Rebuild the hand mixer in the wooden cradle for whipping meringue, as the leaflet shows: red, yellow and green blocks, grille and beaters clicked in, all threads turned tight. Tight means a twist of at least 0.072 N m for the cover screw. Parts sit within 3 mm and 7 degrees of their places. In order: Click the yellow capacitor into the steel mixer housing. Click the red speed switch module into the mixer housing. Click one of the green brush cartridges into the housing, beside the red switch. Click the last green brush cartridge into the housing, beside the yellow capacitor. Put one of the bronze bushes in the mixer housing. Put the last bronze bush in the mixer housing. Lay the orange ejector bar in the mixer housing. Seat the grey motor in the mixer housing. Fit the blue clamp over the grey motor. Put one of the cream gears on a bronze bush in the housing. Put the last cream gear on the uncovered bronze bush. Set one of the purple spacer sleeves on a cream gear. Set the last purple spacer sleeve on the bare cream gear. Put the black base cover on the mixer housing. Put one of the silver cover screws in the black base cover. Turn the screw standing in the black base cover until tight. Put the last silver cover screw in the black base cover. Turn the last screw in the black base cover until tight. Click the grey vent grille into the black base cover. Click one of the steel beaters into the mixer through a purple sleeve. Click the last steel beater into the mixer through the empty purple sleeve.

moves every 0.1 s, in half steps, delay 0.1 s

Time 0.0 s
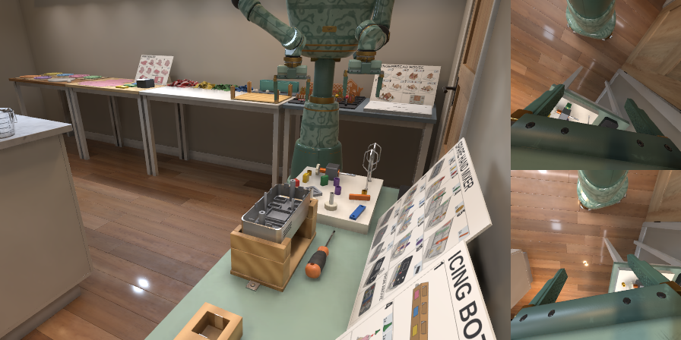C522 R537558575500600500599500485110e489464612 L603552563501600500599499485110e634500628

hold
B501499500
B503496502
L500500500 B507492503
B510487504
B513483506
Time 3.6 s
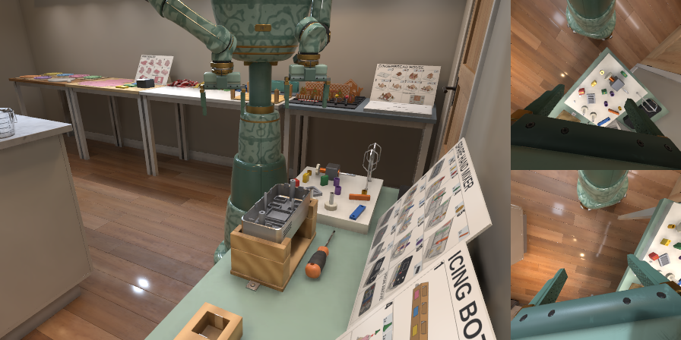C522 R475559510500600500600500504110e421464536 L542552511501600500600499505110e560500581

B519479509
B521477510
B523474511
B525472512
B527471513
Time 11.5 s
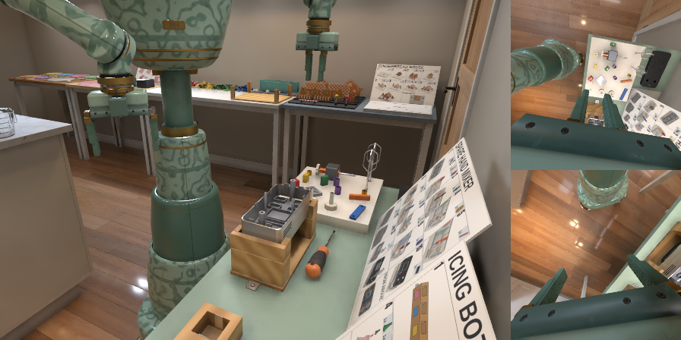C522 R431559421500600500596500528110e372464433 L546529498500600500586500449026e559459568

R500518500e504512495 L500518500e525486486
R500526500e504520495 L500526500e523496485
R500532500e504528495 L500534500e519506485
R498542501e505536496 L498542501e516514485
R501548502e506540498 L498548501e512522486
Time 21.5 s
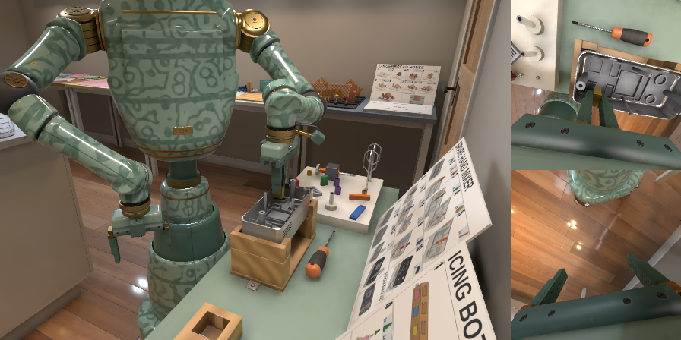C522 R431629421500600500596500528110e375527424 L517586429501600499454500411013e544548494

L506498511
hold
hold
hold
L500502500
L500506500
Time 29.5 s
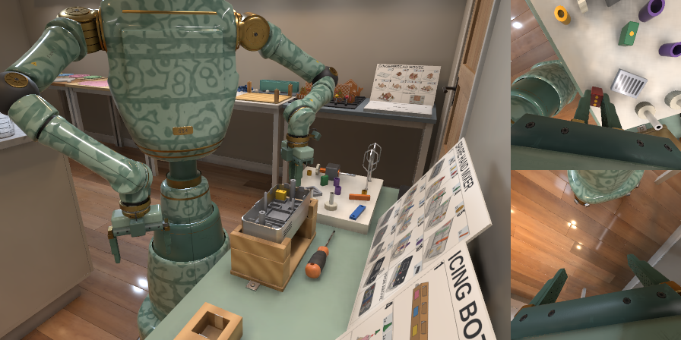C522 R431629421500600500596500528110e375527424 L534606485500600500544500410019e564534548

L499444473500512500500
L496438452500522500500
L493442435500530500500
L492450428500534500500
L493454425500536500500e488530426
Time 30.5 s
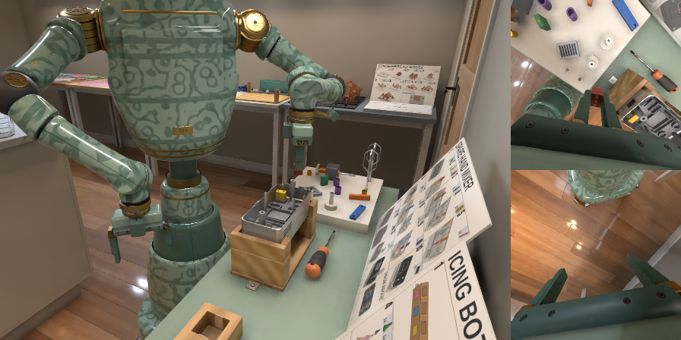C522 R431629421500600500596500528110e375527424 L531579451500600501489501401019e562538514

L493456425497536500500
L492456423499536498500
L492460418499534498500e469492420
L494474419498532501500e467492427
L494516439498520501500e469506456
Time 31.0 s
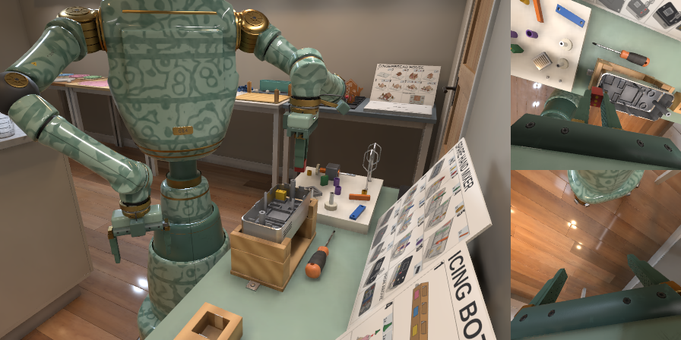C522 R430629421500600500596500528110e375527424 L529570430500600501458501409019e556535493

L496556465e465532487
L499572488
L502564499
L501548502
L500530503
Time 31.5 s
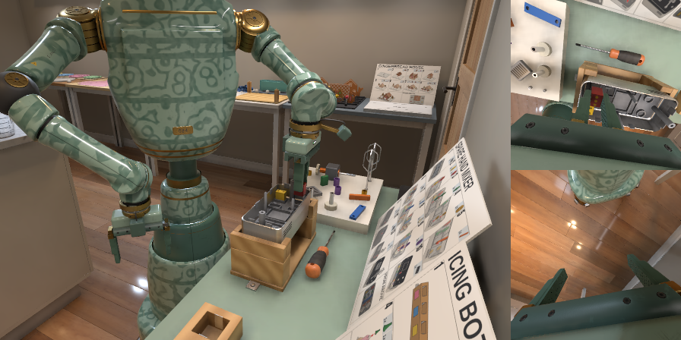C522 R431629421500600500596500528110e375527424 L529584425499600501455500411019e548543492

L500514503499500498500
hold
hold
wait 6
L498502501
L501506502
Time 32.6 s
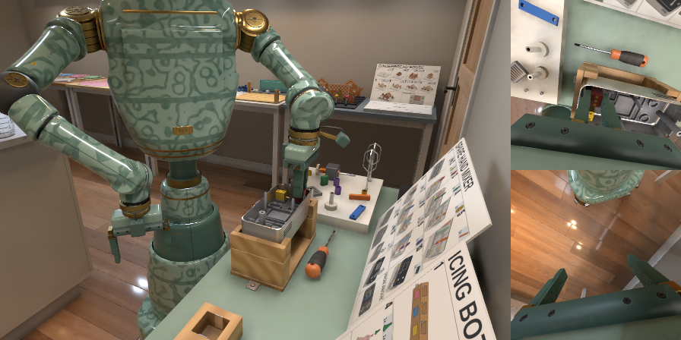C522 R431629421500600500596500528110e375527424 L529586425500600500455500411019e548544493

L501508502
L500508500
L498510501
L498510501
L500512500
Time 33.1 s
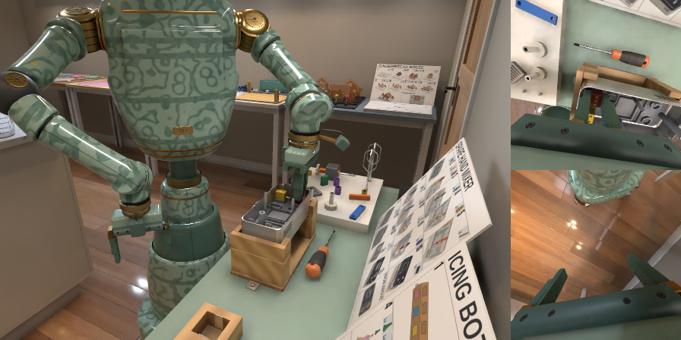C522 R430629421500600500596500528110e375527424 L529588425500600500455500411019e547545494

L501514502
L501516502
L501518502
L500518500
hold
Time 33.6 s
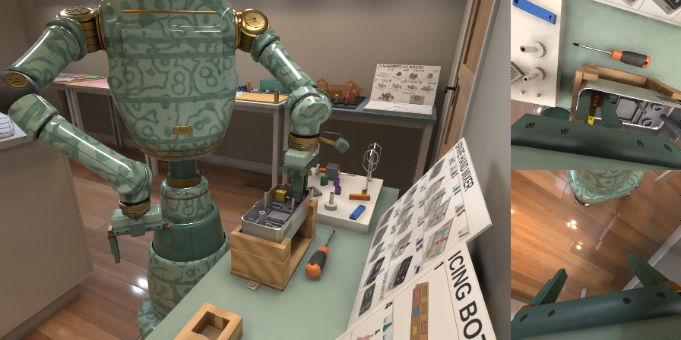C522 R430629421500600500596500528110e375527424 L529590425500600500455500411019e546546494

L498510501
L500506503
L500502503
L500498500
hold
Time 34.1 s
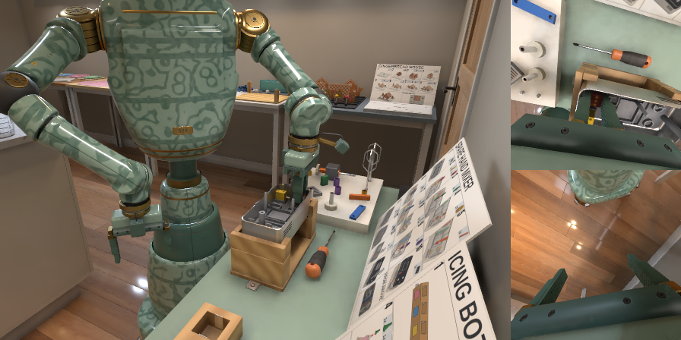C522 R431629421500600500596500528110e375527424 L529590425500600501455500411019e547546494

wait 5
L498496501
hold
hold
L501498502499502498510
L501498502499502498504
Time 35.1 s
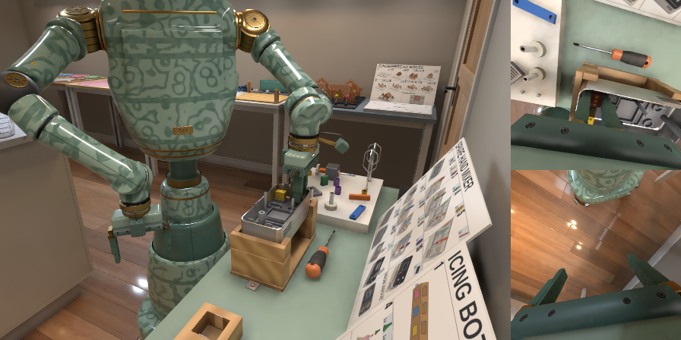C522 R431629421500600500596500528110e375527424 L529589425501600500455500411024e547546494

L500498503500500500500
hold
hold
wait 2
L500484500
L500468500
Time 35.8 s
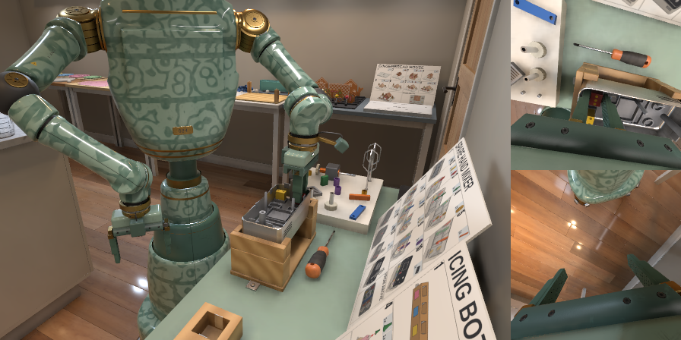C522 R431629421500600500596500528110e375527424 L529589425501600500455500411023e547545494

L500460500e510486493
L501460502
L505456514500498500500
L512454529500494500500
L523472553501482502500
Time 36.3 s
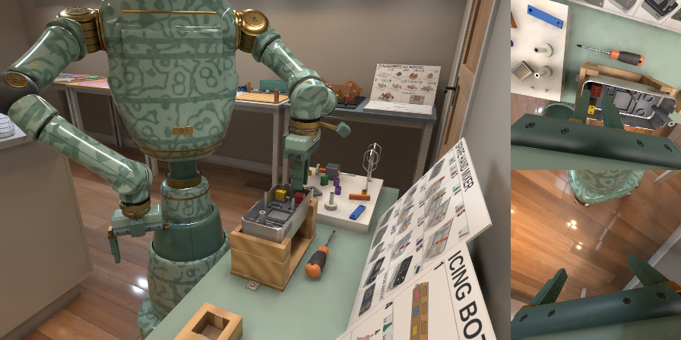C522 R430629420500600500596500528110e375527424 L530578427501600499456500410023e553539494

L533498576501472502500
L537516585501466502500
L538522582501462502500e534496587
L536524580501462502500e529494586
L535524582503464500500e527484588
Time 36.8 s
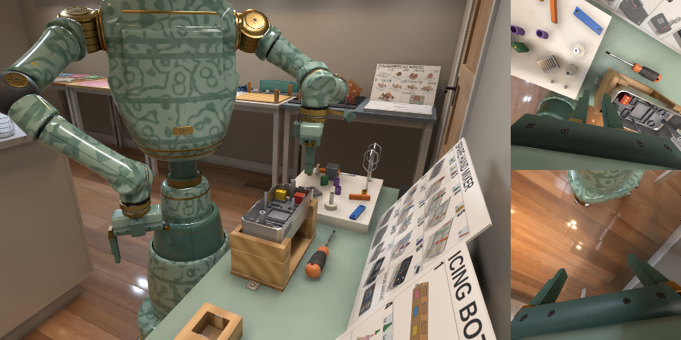C522 R431629421500600500596500528110e375527424 L539579446500600499482499402023e563537516

L535522582503464500500e526474586
L537522580500462500500
L537524580500462500500
L536524580501464502500
L536524583503464500500
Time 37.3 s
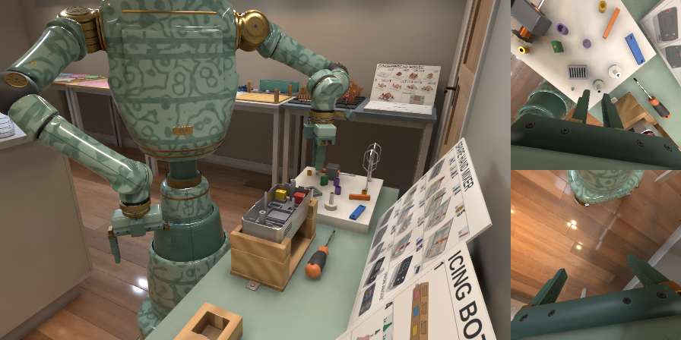C522 R431629421500600500596500528110e375527424 L548586468500600499517499401023e570526539

L536522580502464499500
L534524577500466500500
L530526568500470500500
L523532553500478500500
L516536538501488502500
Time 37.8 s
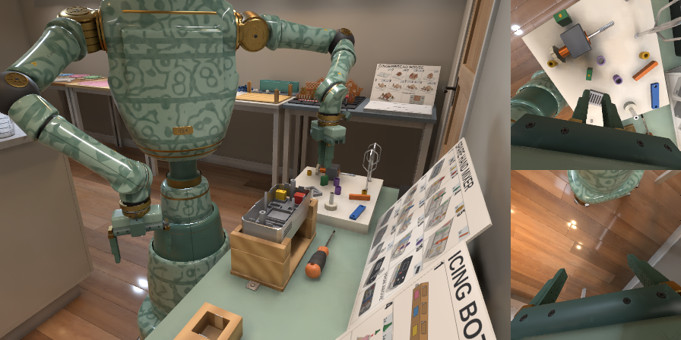C522 R430629421500600500596500528110e375527424 L557594489500600500547500411023e575498545

L509532521
L502524509500498500500
L500514503
hold
hold
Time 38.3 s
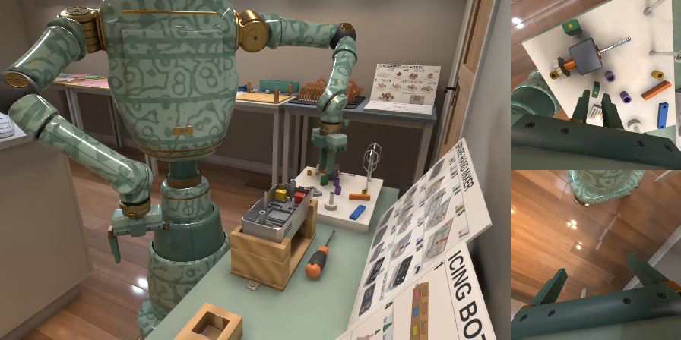C522 R431629421500600500596500528110e375527424 L558599491500600500549500413023e575501546

hold
hold
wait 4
L498516501
L497530500
L500532500
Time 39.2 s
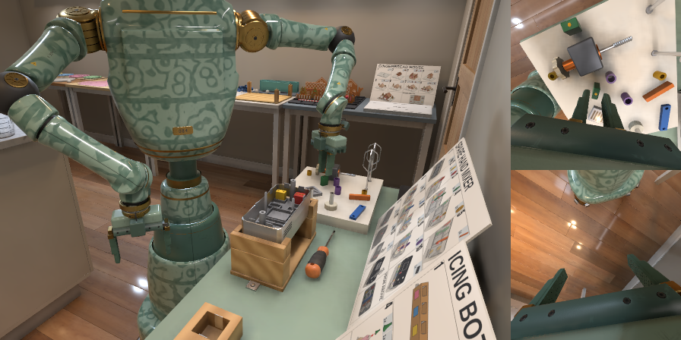C522 R431629421500600500596500528110e375527424 L558603491500600500549500413023e574506548

L500526500
L498516501
hold
hold
hold
L500500500500500500477
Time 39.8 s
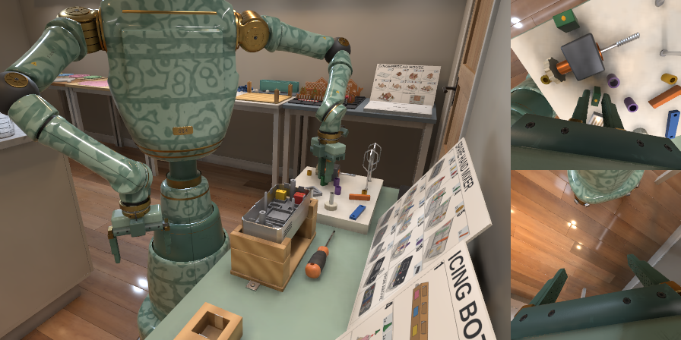C522 R431629421500600500596500528110e375527424 L558606491500600500549500413023e572511550

hold
hold
hold
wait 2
L498482497
L494462489500502500500
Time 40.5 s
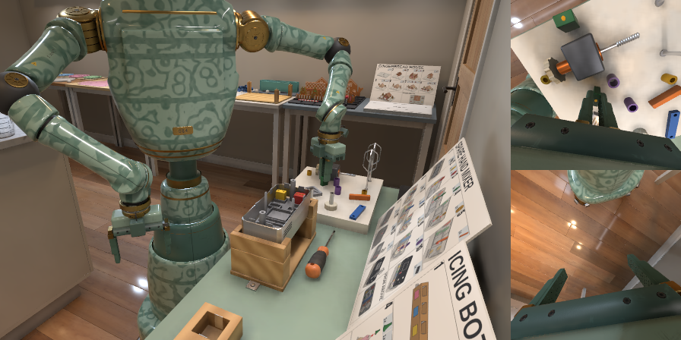C522 R431629421500600500596500528110e375527424 L558604491500600500549500413011e573510549

L484448467500510500500
L472444441500520500500
L463448422500530500500
L460454412500536500500
L458456409500538500500
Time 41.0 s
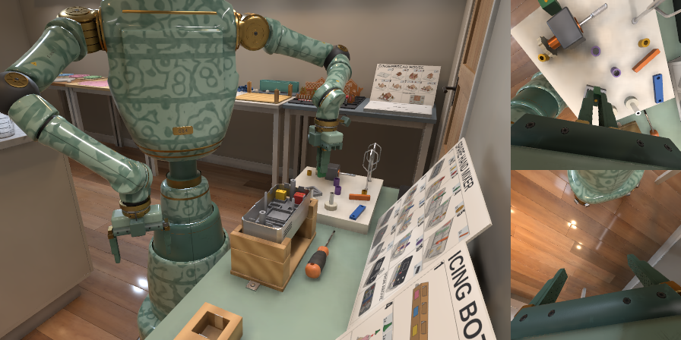C522 R431629421500600500596500528110e375527424 L551592475500600500530500405011e570523543

L457454407500536500500
L457454407498536501500
L458456409498536501500
L459456410500536500500
L459456410499536498500e471516396
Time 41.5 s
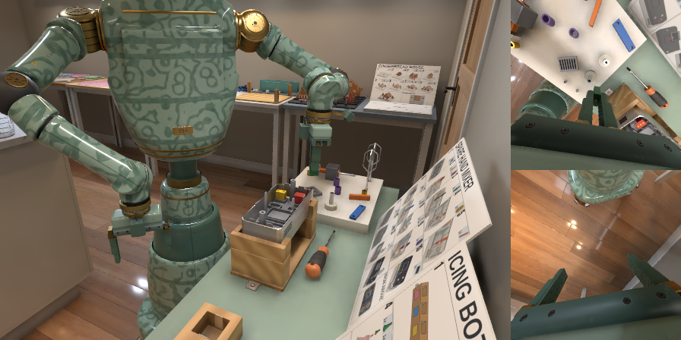C522 R431629421500600500596500528110e375527424 L539579448500600501493501400011e565535517

L459456410497536500500e466508400
L456460410498536501500e462500401
L457472407499536498500e453500403
L457490407499534498500e441506409
L462514418497528500500
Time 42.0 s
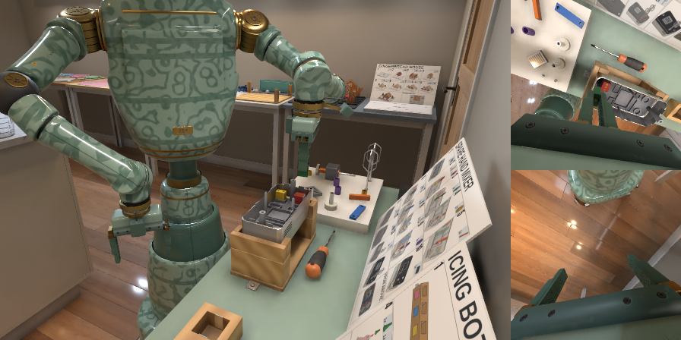C522 R431629421500600500596500528110e375527424 L529572426500600501464501407011e553536490

L470534435497520500500
L482550463497512500500
L494556489
L500546503
L501532504
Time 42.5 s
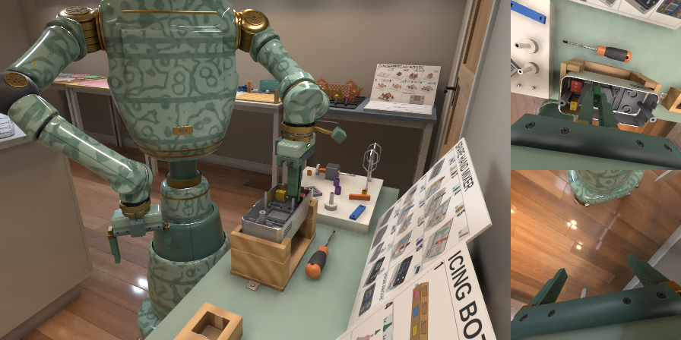C522 R431629421500600500596500528110e375527424 L525583417500600500454500411011e542543485

hold
L498506501
hold
L501500502
hold
hold
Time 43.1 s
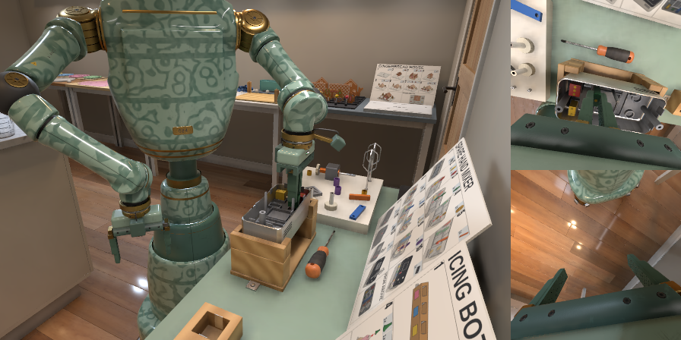C522 R431629421500600500596500528110e375527424 L525585417500600500455500411011e541544485

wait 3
L500500500
L498504501
L500508503
L500510503
L500510500
L500510500
